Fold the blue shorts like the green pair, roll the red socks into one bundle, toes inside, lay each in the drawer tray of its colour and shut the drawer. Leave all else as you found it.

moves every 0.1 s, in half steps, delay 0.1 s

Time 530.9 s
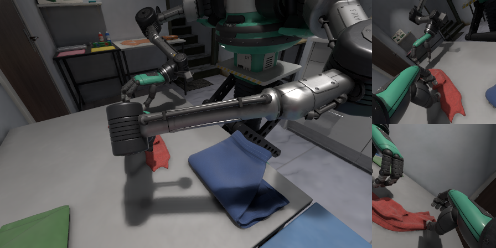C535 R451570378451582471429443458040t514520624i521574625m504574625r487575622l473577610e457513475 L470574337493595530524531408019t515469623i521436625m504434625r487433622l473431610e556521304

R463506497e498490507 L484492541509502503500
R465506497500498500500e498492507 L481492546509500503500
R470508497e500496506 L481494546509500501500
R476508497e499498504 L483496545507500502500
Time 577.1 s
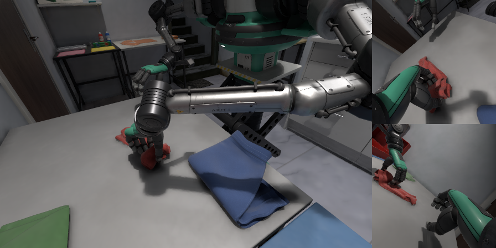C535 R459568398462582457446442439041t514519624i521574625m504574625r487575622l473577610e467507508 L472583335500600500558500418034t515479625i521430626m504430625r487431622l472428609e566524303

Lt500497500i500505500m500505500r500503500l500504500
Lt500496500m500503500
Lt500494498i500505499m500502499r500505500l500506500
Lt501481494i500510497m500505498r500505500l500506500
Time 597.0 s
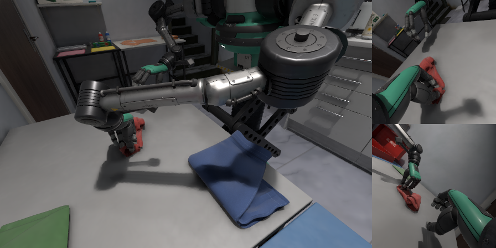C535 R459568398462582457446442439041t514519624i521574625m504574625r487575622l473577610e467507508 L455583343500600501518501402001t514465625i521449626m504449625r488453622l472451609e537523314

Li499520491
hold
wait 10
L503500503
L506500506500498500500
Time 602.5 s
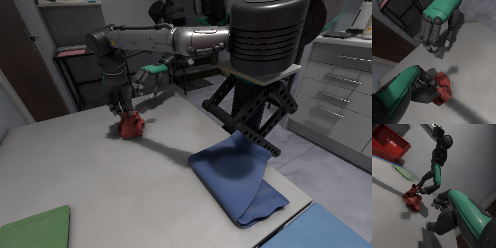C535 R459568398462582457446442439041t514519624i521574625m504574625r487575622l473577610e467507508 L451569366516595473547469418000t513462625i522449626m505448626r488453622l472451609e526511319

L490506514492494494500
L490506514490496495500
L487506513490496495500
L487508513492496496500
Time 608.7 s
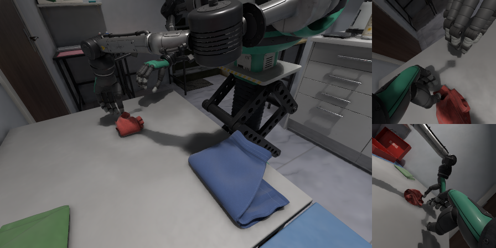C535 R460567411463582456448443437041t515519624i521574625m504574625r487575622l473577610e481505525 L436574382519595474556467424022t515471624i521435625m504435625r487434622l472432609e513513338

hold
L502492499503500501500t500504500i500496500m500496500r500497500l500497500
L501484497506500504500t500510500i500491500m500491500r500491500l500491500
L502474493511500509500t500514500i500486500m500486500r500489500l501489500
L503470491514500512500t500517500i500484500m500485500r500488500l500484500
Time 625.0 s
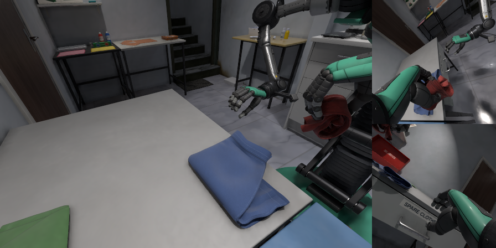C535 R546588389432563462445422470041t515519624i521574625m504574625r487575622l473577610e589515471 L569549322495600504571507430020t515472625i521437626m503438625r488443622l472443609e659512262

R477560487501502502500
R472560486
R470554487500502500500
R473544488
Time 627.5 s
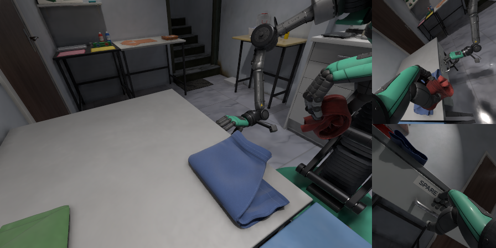C535 R530615380430562463446421471041t515519624i521574625m504574625r487575622l473577610e583534449 L569549322495600504571507430020t515472625i521437626m503438625r488443622l472443609e659512262

hold
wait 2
Rt500503500i500498500m500497500r500497500l500499500
Rt500505500i500495500m500495500r500495500l500497500
Rt500505500m500495500r500495500
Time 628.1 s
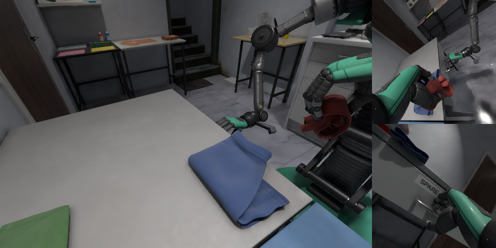C535 R529615380430562463445421471038t515520624i521573625m504573625r487573622l473576610e583534449 L569549322495600504571507430020t515472625i521437626m503438625r488443622l472443609e659512262

Rt500505500i500495500m500495500r500495500l500497500
Rt500505500i500495500m500495500r500495500l500496500
Rt500505500i500495500m500495500r500494500l500496500
Rt500505500i500495500m500495500r500494500l500496500
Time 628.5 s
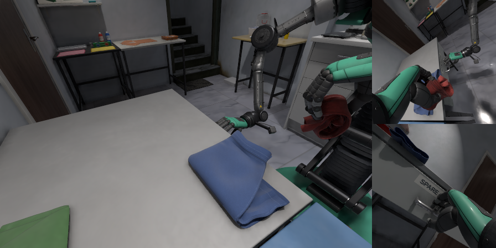C535 R529615380430562463445421471025t515526625i521566625m504566625r487567622l473571610e583534449 L569549322495600504571507430020t515472625i521437626m503438625r488443622l472443609e659512262

Rt500505500i500495500m500495500r500494500l500495500
Rt500505500i500495500m500495500r500494500l500495500
Rt500505500i500495500m500494500r500494500l500494500
Rt500505500i500495500m500494500r500499499l500494500
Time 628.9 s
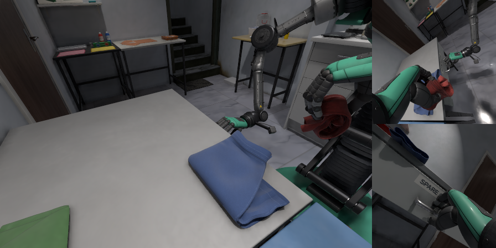C535 R529615380430562463446421471011t515533625i521559625m504559626r487560622l473564610e583534449 L569549322495600504571507430020t515472625i521437626m503438625r488443622l472443609e659512262

Rt500505500i500495500m500494500l500494500
Rt500505500i500494500m500499499l500494500
Rt500505500i500499500l500494500
Rt500501499i500497499m500497499l500493499
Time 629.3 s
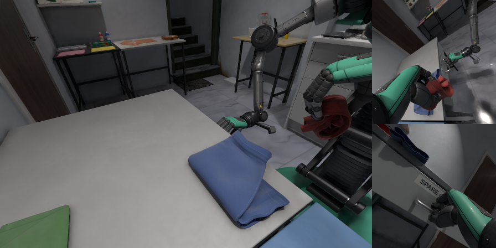C535 R529615380430562463446421471004t515538625i521557627m504557626r487560621l472557610e583534449 L569549322495600504571507430020t515472625i521437626m503438625r488443622l472443609e659512262

Rt501512495i499491496m500493498r501499500l500497499
Rt503524489i499484494m501490496r501497499l501497499
Rt504532484i499481492m501489495r500496499
Rt504530485i499483492m501491495r500497499
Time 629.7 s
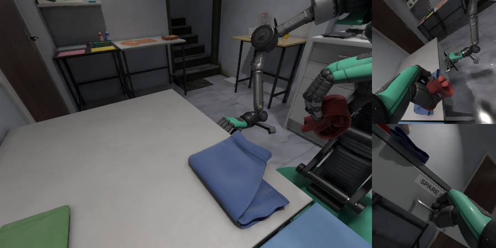C535 R529615380430562464446421471000t515540624i522554625m505553625r488558621l472556609e583534449 L569549322495600504571507430020t515472625i521437626m503438625r488443622l472443609e659512262

Rm500492496l501497499
R504498501r500497499
R509498503
R515498508
R525498511
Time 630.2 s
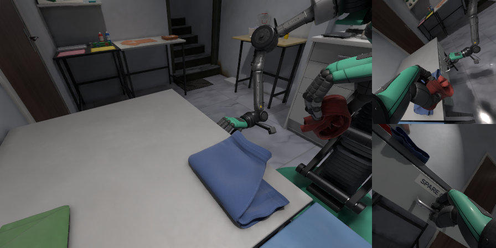C535 R530615380430562464446421471000t515540623i521554625m504553625r487558621l472556609e583534449 L569549322495600504571507430020t515472625i521437626m503438625r488443622l472443609e659512262

R530498515
R538498519e502494514
R543498522
R545498523
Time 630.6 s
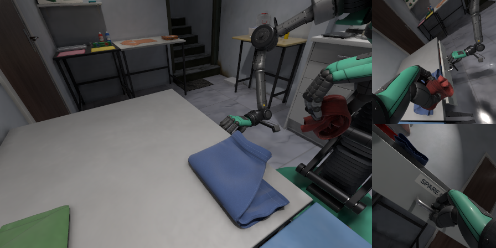C535 R536615383430562464446421470000t515540623i521554625m504553625r487558621l472556609e584534451 L569549322495600504571507430020t515472625i521437626m503438625r488443622l472443609e659512262

R545498523
R545498523
R545498521
R545498523
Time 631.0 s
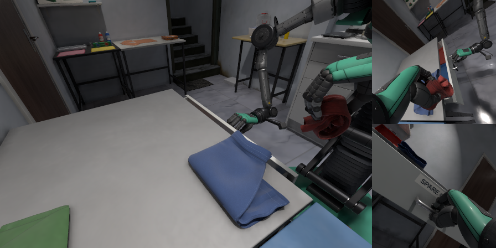C535 R544615388430562464446421470000t515540623i521554625m504553625r487558621l472556609e586533455 L569549322495600504571507430020t515472625i521437626m503438625r488443622l472443609e659512261

R545498521
R545498523
R545498523
R545498523
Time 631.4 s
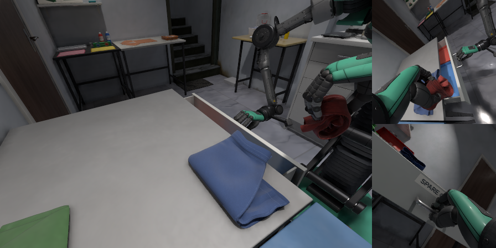C535 R553615393430562464446421470000t515541623i521554625m504553625r487558621l472556609e589533459 L569549322495600504571507430020t515472625i521437626m503438625r488443622l472443609e659512261

R545498521t503528486i499484493m501493496r501496499l502497499
R545498521
R547498521
R547498521
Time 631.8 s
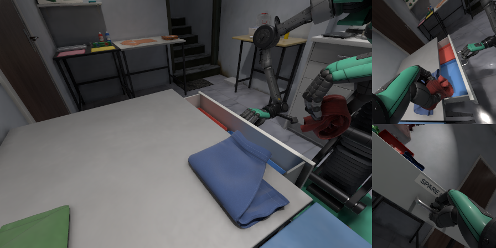C535 R560615397430562464446421471000t515541623i524553625m505553625r488558621l473556609e590533461 L569549322495600504571507430020t515472625i521437626m503438625r488443622l472443609e659512261

R547498521
R547498521e521506518
R547500521e526506521
R549498520m500494497r501495498l502497499
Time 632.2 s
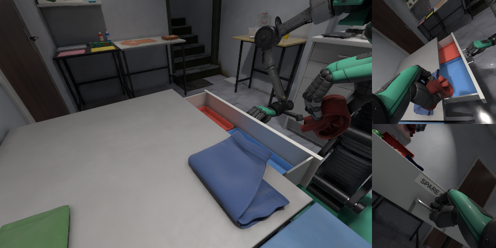C535 R570615402430562464446421471000t515541623i524553625m505552625r488558621l472556609e595534465 L569549322495600504571507430020t515472625i521437626m503438625r488443622l472443609e660512262

R546498519
R544500517
R536498514
R530498509t504528486i496483492l502498499e514504512
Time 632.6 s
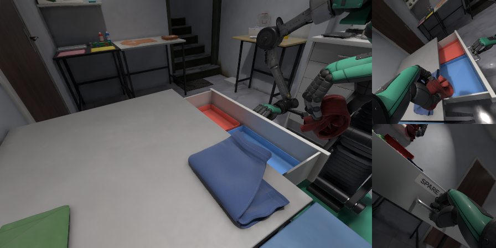C535 R578615406430562464446421471000t515541623i524553625m505552625r488557621l473556609e597535467 L569549322495600504571507430020t515472625i521437626m503438626r488443622l472443609e659512262

R523498505e514504512
R514498504i499484493l503498499e511502509
Rt506527487i503486494m500496498
hold
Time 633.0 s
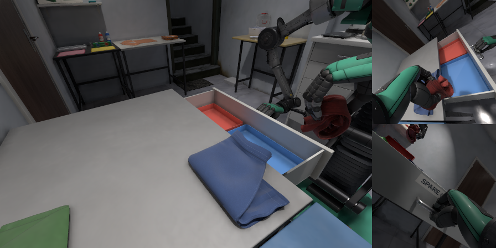C535 R580616407430562464446421471000t515541623i522552625m505551624r488556621l474557609e599536469 L569549322495600504571507430020t515472625i521437626m503438626r488443622l472443609e660512262

Ri498485493l501498499
hold
R506496500
R516496503
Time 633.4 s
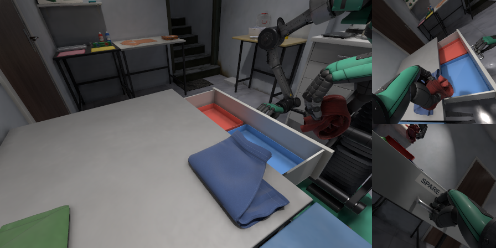C535 R580616407430562464445421471000t516542623i526551624m505550624r489556621l474558609e599536469 L568549322495600504571507430020t515472625i521437626m503438626r488443622l472443609e659512262

R523496505
R526496508i493485493m500498499l499498500
R523496507
R524496509
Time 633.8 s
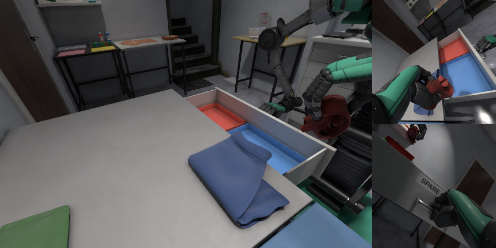C535 R583616408430562464445422471000t515542623i522552625m505550624r489555620l474558609e600536469 L568549322495600504571507430020t515472625i521437626m503438626r488443622l472443609e659512262

R522494510t507526487i499486494m500494497l501496499
R523494512
R520494508
hold
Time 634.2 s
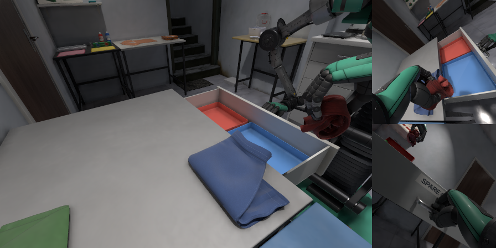C535 R587616410430562464445422471000t515542623i522551625m504549624r489555620l473558609e601537469 L568549322495600504571507430020t515472625i521437626m503438626r488443622l472443609e660512262

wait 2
Rt505520491i498489495m500497498r500498499l500497499
Rt502507498i499496499m500499500r500499500l500499500
Rt500499500i500501500m500501500r500501500l500501500
R502496499t500499500i500501500m500501500r500502500l500502500
Rt500499499i500502499m500502499r500502500l500502500
Rt501499500i500502500m500503500r500503500l500503500
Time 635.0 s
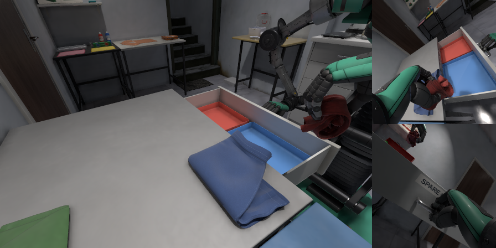C535 R588616411430562463445421471000t514539624i522553625m504550624r488557621l473560609e602537470 L569549322495600504571507430020t515472625i521437626m503438626r488443622l472443609e660512262

Rt501495500i500507500m500508500r500506500l500506500
Rt501487501i500512501m500513501r500512501l500510500
Rt500482500i500516500m500518501r500511501l499513500
Rt500488500i499512500r499511501
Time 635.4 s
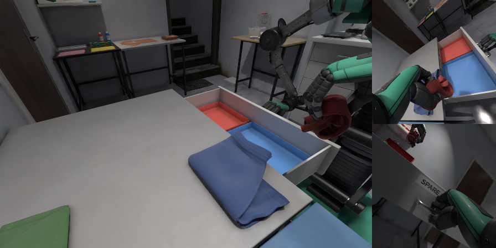C535 R588615411430562463445421471011t515533624i522560625m504559624r488563621l473566609e602537470 L569549322495600504571507430020t515472625i521437626m503438626r488443622l472443609e660512262

Rt500495500r499505500l499504500
hold
hold
hold
hold
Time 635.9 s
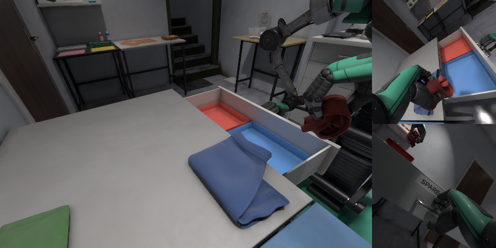C535 R588615411430562463445421471035t515522624i521572625m504572625r487573621l472575609e602537470 L569549322495600504571507430020t515472625i521437626m503438626r488443622l472443609e660512262

R510494505
R520488508
R528480514e513490521
R528470514e518482528
R519454513503498497500
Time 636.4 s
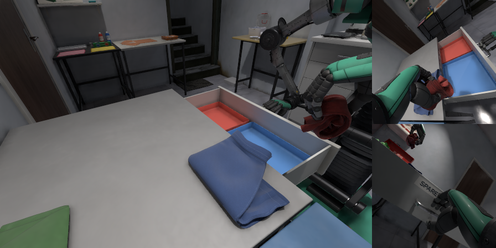C535 R591613412430562463445421471035t515522624i521572625m504572625r487573621l472575609e603536472 L569549322495600504571507430020t515472625i521437626m503438626r488443622l472443609e659512262

R509440508504498492500
R502430506503496491500
R499426504505496490500
R495428504507494489500
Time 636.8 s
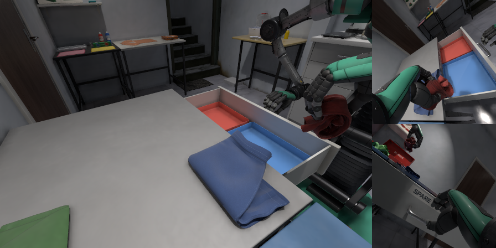C535 R594602414434566464442425469035t515522624i521572625m504572625r487573621l472575609e604525479 L569549322495600504571507430020t515472625i521437626m503438626r488443622l472443609e659512262

R490436503508492487500
R479442499508488485500
R463446491510486484500
R453452486511486482500
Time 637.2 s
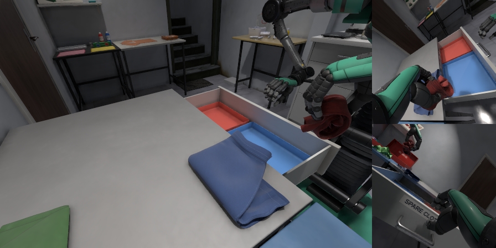C535 R591588414444575465437434460035t515522624i521572625m504572625r487573621l472575609e607500487 L569549322495600504571507430020t515472625i521437626m503438626r488443622l472443609e659512262

R446458484513486481500
R446468484513484481500
R446478484513482483500
R446484484514482485500
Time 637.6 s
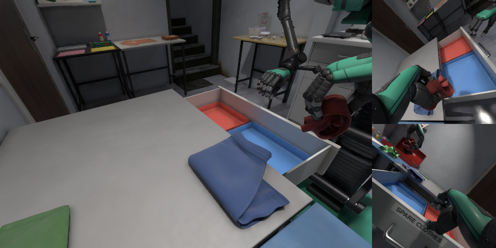C535 R581581411458585467434447448035t515522624i521572625m504572625r487573621l472575609e614484489 L569549322495600504571507430020t515472625i521437626m503438626r488443622l472443609e659512262

R446486484517482486500
R446488484517482486500
R444488483515482487500
R439490482515482487500
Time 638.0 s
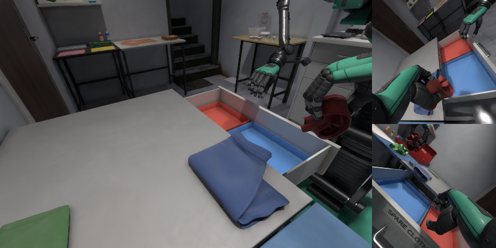C535 R571579408471592473436460434035t515522624i521572625m504572625r487573621l472575609e616480489 L569549322495600504571507430020t515472625i521437626m503438626r488443622l472443609e659512262

R441492479515482487500
R445494480513484487500
R452494482511486488500
R462496487508488491500
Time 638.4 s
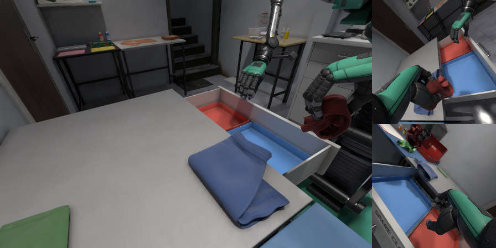C535 R559578404483596479442473423035t515522624i521572625m504572625r487573621l472575609e610481487 L569549322495600504571507430020t515472625i521437626m503438626r488443622l472443609e659512262

R474496490507492496500
R485496492504496499500
hold
hold
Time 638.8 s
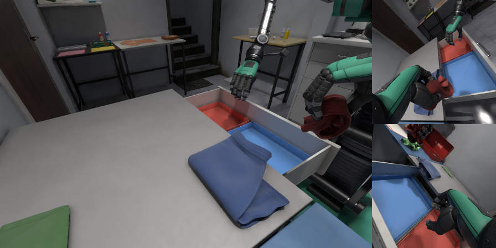C535 R555578403487598482445478420035t515522624i521572625m504572625r487573621l472575609e606479484 L569549322495600504571507430020t515472625i521437626m503438626r488443622l472443609e659512262

hold
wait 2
R502502499
hold
hold
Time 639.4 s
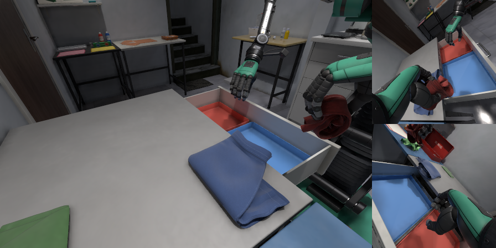C535 R555578403487597482445478420035t515522624i521572625m504572625r487573621l472575609e606479484 L569549322495600504571507430020t515472625i521437626m503438626r488443622l472443609e659512262

hold
hold
B500495499
B501485496
B503473493
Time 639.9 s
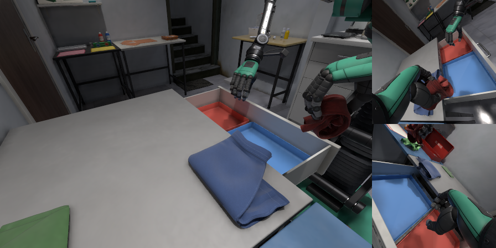C535 R555578403487598482445478420035t515522624i521572625m504572625r487573621l472575609e606479485 L568549323495600505571507430020t515472625i521437626m503438626r488443622l472443609e659512262

B504463490
B504454488
B505447486
B505442484
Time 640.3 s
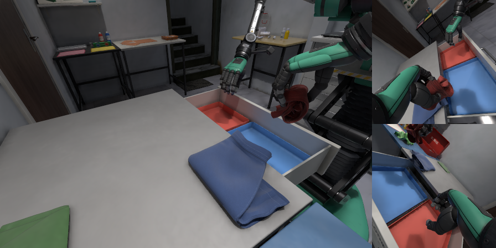C535 R546578421486598482442478421035t515522624i521572625m504572625r487573621l472575609e601479498 L558549340495600505569507428020t515472625i521437626m503438626r488443622l472443609e649512274

B506439483
R501500502 B505438483
B506439484
B505443485
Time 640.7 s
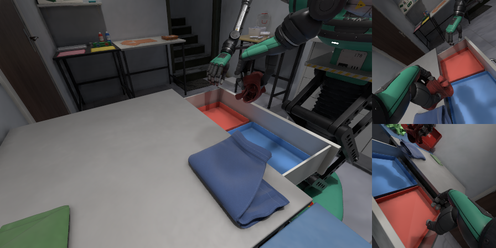C535 R535578448486598483439478424035t515522624i521572625m504572625r487573621l472575609e593479522 L542549366495600505566507425020t515472625i521437626m503438626r488443622l472443609e630512296

B505449486
B504457488
B503466491
B502476494
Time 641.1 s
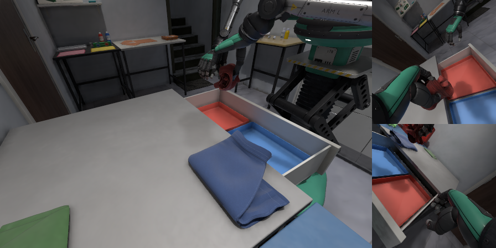C535 R526578471485597483436478427035t515522624i521572625m504572625r487573621l472575609e587479546 L530549390496600505563506422020t515472625i521437626m503438626r488443622l472443609e614512318

B501487497
hold
hold
hold
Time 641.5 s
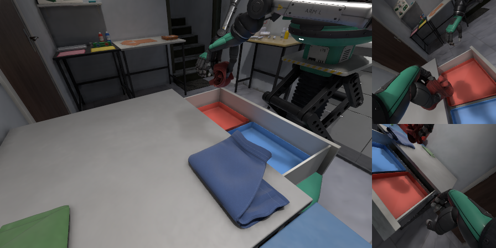C535 R525578474485597484435478427035t515522624i521572625m504572625r487573621l472575609e586479549 L529549393496600505562507422020t515472625i521437626m503438626r488443622l472443609e611512321

hold
hold
hold
hold
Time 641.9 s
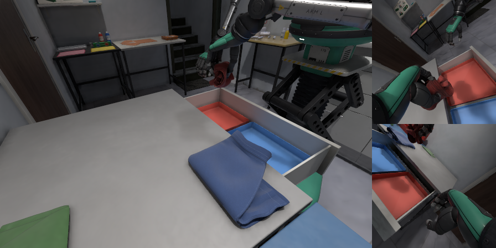C535 R525578475485597483435478427035t515522624i521572625m504572625r487573621l472575609e586479549 L529549393496600505562507422020t515472625i521437626m503438626r488443622l472443609e611512321

hold
hold
hold
hold
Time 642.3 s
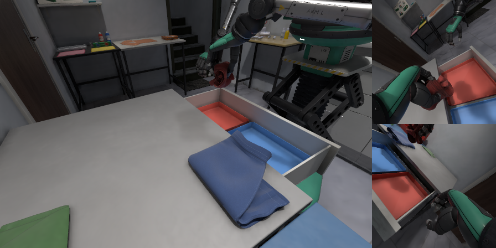C535 R525578474485597484435478427035t515522624i521572625m504572625r487573621l472575609e586479549 L529549393496600505562507422020t515472625i521437626m503438626r488443622l472443609e612512321

hold
L502506508500498500500
L503514516500496500500
L505524528499492498500
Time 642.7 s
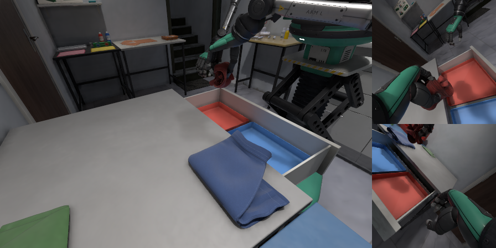C535 R525578474485597484435478427035t515522624i521572625m504572625r487573621l472575609e586479549 L529550394496600505563507423020t515472625i521437626m503438626r488443622l472443609e611513322

L507532535499490498500
L510542543499486498500
L509550546498484501500
L509552546498484501500
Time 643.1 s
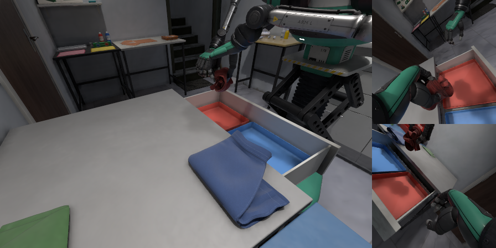C535 R525578474485597484435478427035t515522624i521572625m504572625r487573621l472575609e586479549 L530557401497600504569505428020t515472625i521437626m503438626r488443622l472443609e610515323

L508554544499484498500
L509556541499484498500
L508558537499484498500
L509560533499486498500e492526520
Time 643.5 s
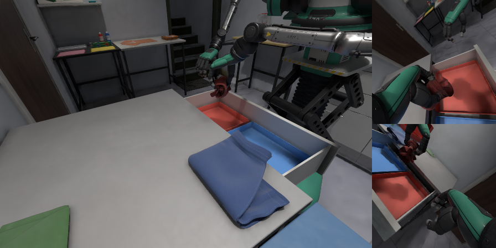C535 R525578474485597484435478427035t515522624i521572625m504572625r487573621l472575609e586479549 L532568409497600502577503436020t515472625i521437626m503438626r488443622l472443609e607520328

L507560529500488500500
L508562525498490501500
L509564527497490499500
L508564525499490498500
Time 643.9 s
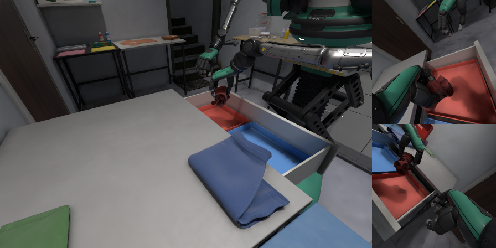C535 R525578474485597484435478427035t515522624i521572625m504572625r487573621l472575609e586479549 L534581415498600501582502443020t515472625i521437626m503438626r488443622l472443609e606526332

L506566523499490498500
L506568519499490498500
L506566519498490501500
L507562515498490501500e504528524
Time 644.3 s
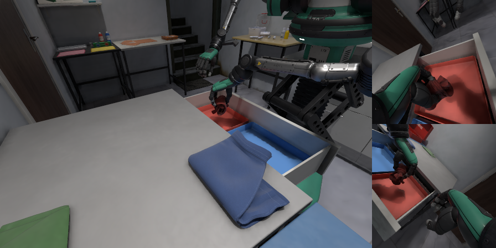C535 R525578474485597484435478427035t515522624i521572625m504572625r487573621l472575609e586479549 L535596420500600500586500449020t515472625i521437626m503438626r488443622l472443609e606536339

L506554511500492500500
L502542508500494500500
L503530503500496500500
L503514501
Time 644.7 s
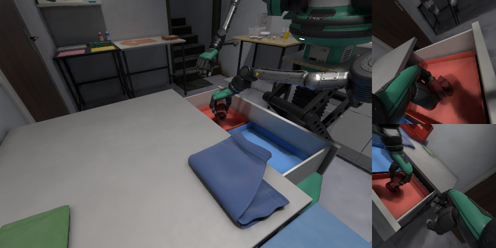C535 R525578474485597484435478427035t515522624i521572625m504572625r487573621l472575609e586479549 L536605421500600500588500453020t515472625i521437626m503438626r488443622l472443609e606539342

hold
L500500500
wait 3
L500500500499500496500
L500504500496500495500
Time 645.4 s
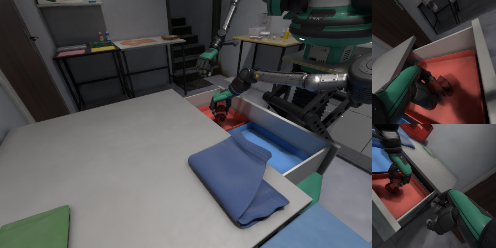C535 R525578474485597484435478427035t515522624i521572625m504572625r487573621l472575609e586479549 L536606421500600500589500453020t515472625i521437626m503438626r488443622l472443609e606540343

L498506501495500491500
L499510503494498489500
L497512503493498485500
L497514503491500484500
